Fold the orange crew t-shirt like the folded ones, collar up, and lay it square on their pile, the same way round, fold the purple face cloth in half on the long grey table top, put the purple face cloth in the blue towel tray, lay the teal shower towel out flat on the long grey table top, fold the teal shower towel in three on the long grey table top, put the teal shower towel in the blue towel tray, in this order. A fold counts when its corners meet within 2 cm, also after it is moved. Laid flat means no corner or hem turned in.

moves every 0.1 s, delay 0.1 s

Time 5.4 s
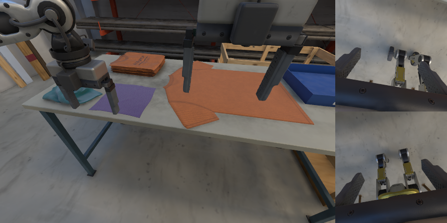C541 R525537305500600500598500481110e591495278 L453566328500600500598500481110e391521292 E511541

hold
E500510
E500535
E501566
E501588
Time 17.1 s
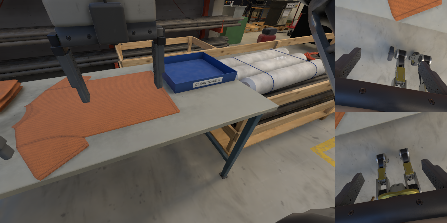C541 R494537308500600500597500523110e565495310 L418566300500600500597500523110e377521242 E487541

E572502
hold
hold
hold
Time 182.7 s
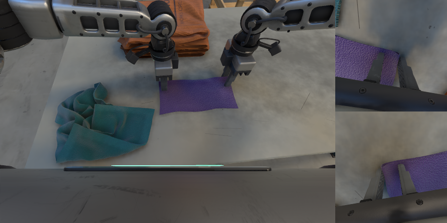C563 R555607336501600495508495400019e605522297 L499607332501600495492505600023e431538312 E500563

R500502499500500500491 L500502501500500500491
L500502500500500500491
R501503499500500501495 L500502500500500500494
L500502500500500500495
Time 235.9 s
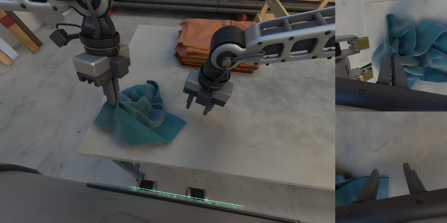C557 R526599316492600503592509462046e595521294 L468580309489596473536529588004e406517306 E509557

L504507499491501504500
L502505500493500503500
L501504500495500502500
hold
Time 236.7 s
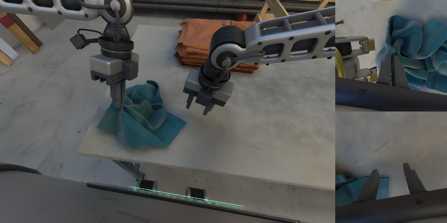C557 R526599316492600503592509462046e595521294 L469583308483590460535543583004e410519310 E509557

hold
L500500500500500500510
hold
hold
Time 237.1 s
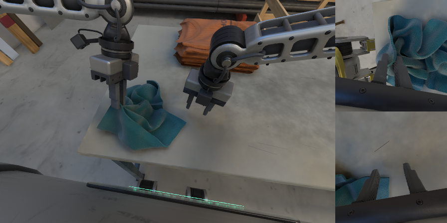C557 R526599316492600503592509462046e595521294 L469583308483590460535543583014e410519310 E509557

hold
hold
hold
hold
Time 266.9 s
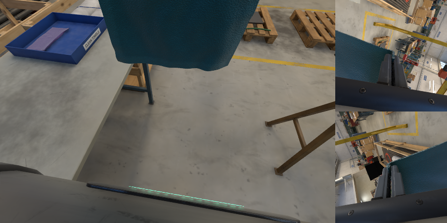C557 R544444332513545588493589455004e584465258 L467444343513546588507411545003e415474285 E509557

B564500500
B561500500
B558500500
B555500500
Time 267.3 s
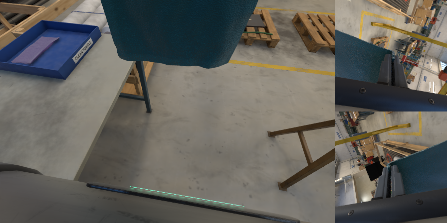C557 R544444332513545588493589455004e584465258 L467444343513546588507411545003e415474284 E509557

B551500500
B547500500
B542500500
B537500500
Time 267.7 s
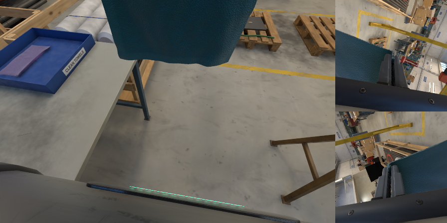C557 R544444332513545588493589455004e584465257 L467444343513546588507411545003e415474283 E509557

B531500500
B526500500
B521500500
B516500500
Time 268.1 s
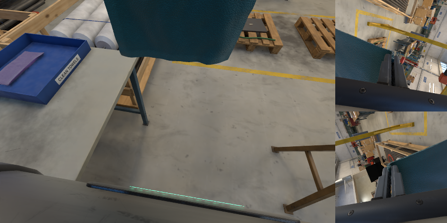C557 R544444332513545588493589455004e584465256 L467444343513546588507411545003e415474282 E509557

B510500500
hold
B501500503
B502500508
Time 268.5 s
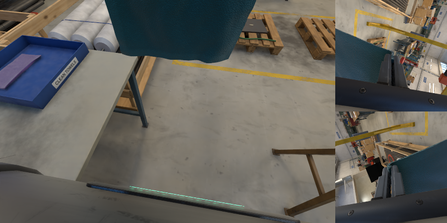C557 R544444332513545588493589455004e583465255 L467444343513546588507411545003e415474281 E509557

B504500516
B506500523
B508500530
R499500500 L498500499 B510500536
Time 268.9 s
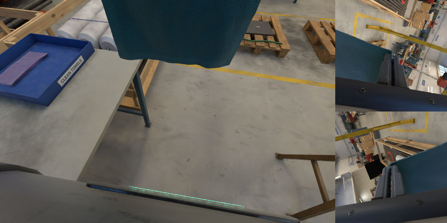C557 R544444332513545588493589455004e583465256 L467444343513546588507411545003e414474280 E509557

B511501542
B512501547
B514501553
L499500500500499500500 B515500558
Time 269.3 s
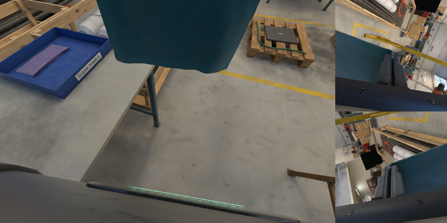C557 R543444332514545588493589455004e583465257 L467444343513546588507411545003e414474280 E509557

B516501563
B517501567
R499499500 B519501571
B519501574
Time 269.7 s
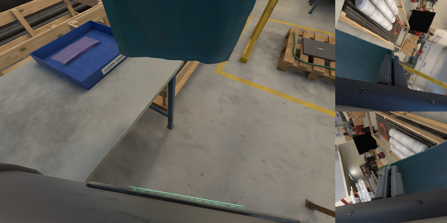C557 R543444332514545588493589455004e583465258 L467444343513546588507411545003e413474280 E509557

B520502577
B520502579
B521501581
B521501582
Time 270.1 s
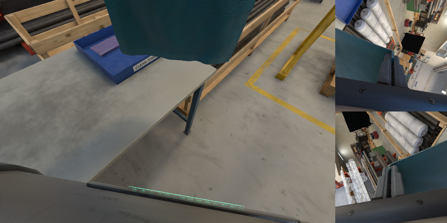C557 R543444332514545588493589455004e582465259 L467444343513546588507411545003e413474279 E509557

B521502582
B521502582
B521501581
B521501580
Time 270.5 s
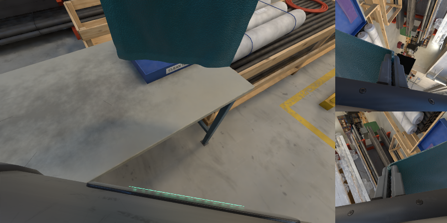C557 R543444332514545588493589455004e582465258 L467444343513546588507411545003e413474279 E509557

B520502579
B519502576
B519501573
R500500499 B518501569
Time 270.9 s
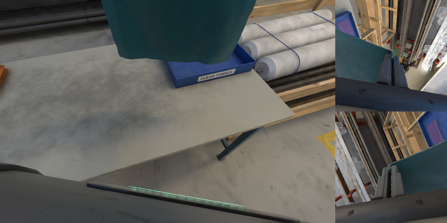C557 R543444332514545588493589455004e583465258 L467444343513546588507411545003e413474279 E509557

B517501566
B516501561
B515501556
B513501551
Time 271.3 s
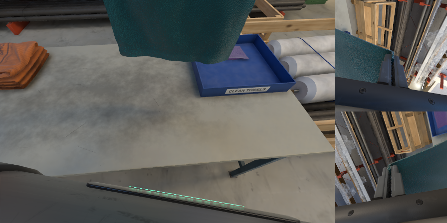C557 R543444332514545588493589455004e583465257 L467444343513546588507411545003e414474280 E509557

B511500546
B510500540
B509500533
R501500500 B507500527
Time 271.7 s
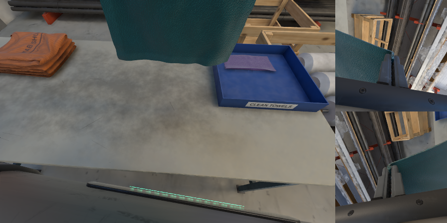C557 R543444332514545588493589455004e583465256 L467444343513546588507411545003e414474280 E509557

B505500520
L501499499 B503500514
R502499498 B502500507
R502500499 L501500500
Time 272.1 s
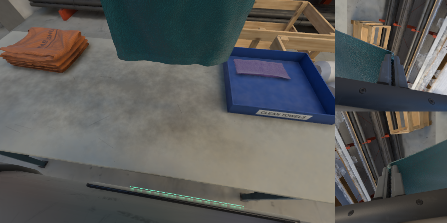C557 R543444332514545588493589455004e584465255 L467444343513546588507411545003e415474281 E509557

hold
R500500500
hold
hold
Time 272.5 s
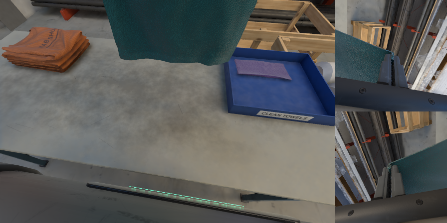C557 R544444332514545588493589455004e584465255 L467444343513546588507411545003e415474281 E509557

hold
L500500500
E492500
E477500
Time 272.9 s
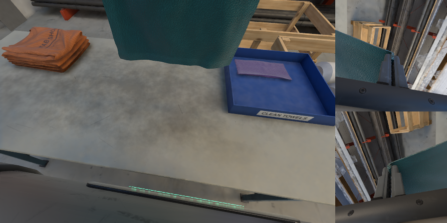C557 R543444332513545588493589455004e584465255 L467444343513546588507411545003e415474281 E509557

E464500
E466500
hold
hold
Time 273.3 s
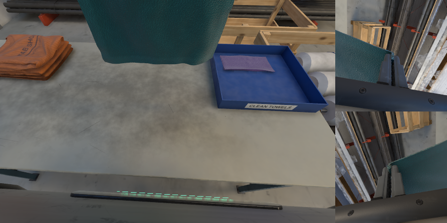C557 R531444336502545589499589455004e580465265 L454444338501546589501411546003e410474269 E501557

hold
hold
hold
hold
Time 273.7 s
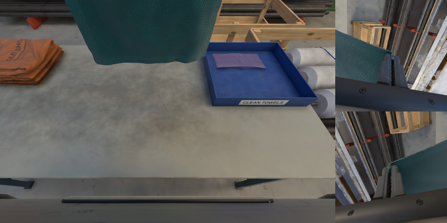C557 R529444337500545589500589455004e580465267 L452444337499546589500411546003e409474267 E500557

hold
hold
hold
hold
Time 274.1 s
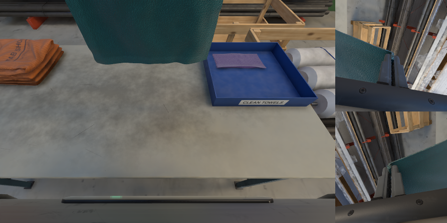C557 R529444337500545589500589455004e580465267 L452444337499546589500411546003e409474267 E500557

hold
hold
hold
hold
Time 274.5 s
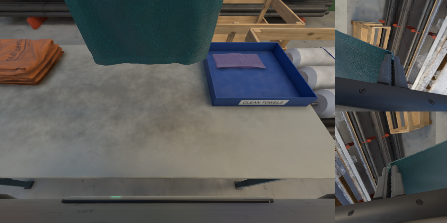C557 R529444337500545589500589455004e580465267 L452444337499546589500411546003e409474267 E500557

hold
hold
hold
hold
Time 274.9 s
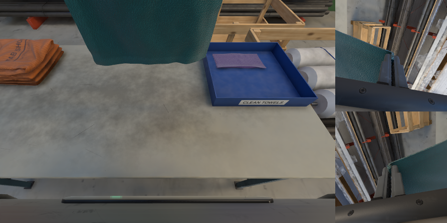C557 R529444337500545589500589455004e580465267 L452444337499546589500411546003e409474267 E500557

R501501510501500500500 L501501510501500500500
R503502520502500500500 L503502520502500500500
R504505530502500500500 L504504530502500500500
R505506535503500500500 L504506535503500500500
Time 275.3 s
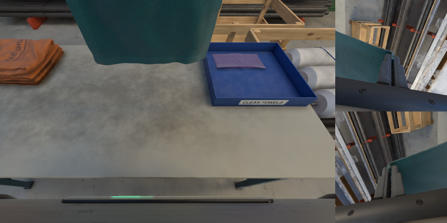C557 R529445343500544590499590456004e580467270 L453445342499544590500410544003e411474271 E500557

R504507536504500499500 L504507536503500500500
R504508535503500499500 L503508535503500500500
R504509534503500500500 L503508534504500499500
R504509534503500500500 L503509534504500499500
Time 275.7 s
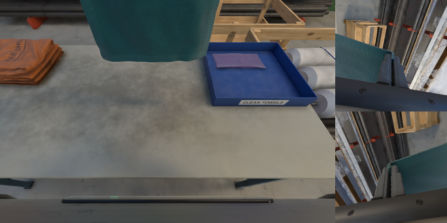C557 R531448359500540592500592460004e579471277 L454448358500540592500408540003e414477277 E500557

R503510533504500500500 L503511534503499500500
R503511532504499500500 L503511533503499500500
R503512532503499500500 L503511531504500500500
R503512531503500500500 L502512531504500500500
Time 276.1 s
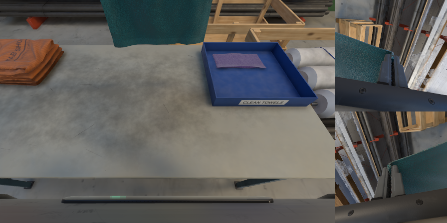C557 R533453373500536593500593464004e577475284 L456453373499536593500407536003e417480284 E500557

R502513530504500500500 L502513531503500500500
R503514530504500499500 L502514530503500500500
R503514529503500500500 L502514529503500500500
R501515528502500500500 L501515528503500499500
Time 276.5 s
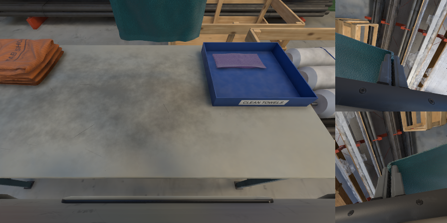C557 R534459387500531595500595469004e575480290 L457459387499532595500405532003e421484290 E500557

R501517528503500500500 L501517527503500499500
R501518528503500500500 L501519527
R502520527502500500500 L501520527502500500500
R501522526502500500500 L500521527503500500500
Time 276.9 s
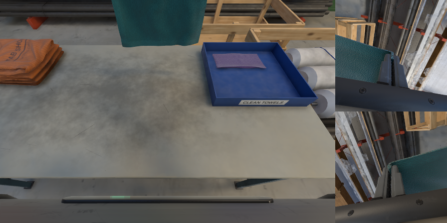C557 R534467400499529596500596471004e572485296 L457467399500529596500404529003e424489296 E500557

R500523526503500499500 L499523526503500500500
R499523526503500499500 L499524526
R499525525503500500500 L499525525502500500500
R500526524 L499526524503500500500
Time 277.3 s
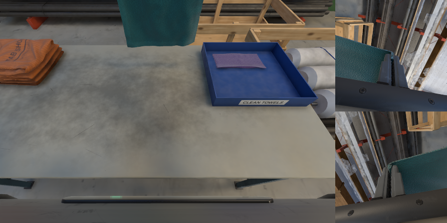C557 R534478411500525597500597475004e568492301 L457478411500526597500403526003e428495301 E500557

R500527524502500500500 L499527524503500500500
R498526523503500500500 L498527523
R499521518 L498522517502499500500
R499514511 L499515511
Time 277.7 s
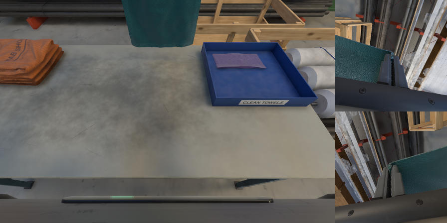C557 R533490422499523597500597477004e562500306 L457490421500523597500403523003e432502305 E500557

R500506504 L499506505501500500500
R500502501501501500500
hold
hold
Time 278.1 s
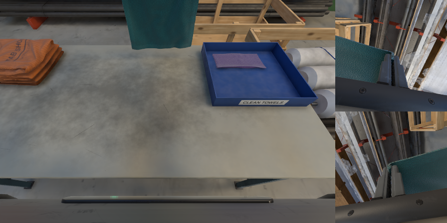C557 R533493424500522598500598478004e561501307 L456492424500522598500402522003e432503306 E500557

L500500500
hold
R501498500
hold
